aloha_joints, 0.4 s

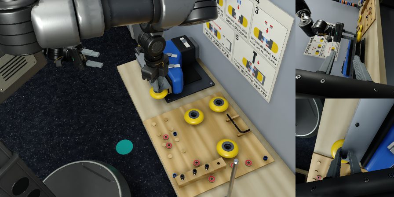R joints 78 41 -120 105 -55 -18 -116, 427 -306 829, 0 0 -100, 100 -6 0, 21. L joints 47 25 -117 83 33 25 -37, 410 -40 882, 13 -99 0, 0 0 -100, 46. Torso joints 840. Camera -185 -747 1605, 52 43 -74, 51 -85 -13
[0.812, 0.430, -2.035, 1.451, 0.584, 0.436, -0.650, 0.42, 1.366, 0.715, -2.099, 1.830, -0.956, -0.314, -2.026, 0.19, 0.840]

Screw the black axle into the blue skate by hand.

[0.812, 0.430, -2.035, 1.451, 0.584, 0.437, -0.650, 0.42, 1.369, 0.711, -2.103, 1.826, -0.959, -0.302, -2.069, 0.07, 0.840]
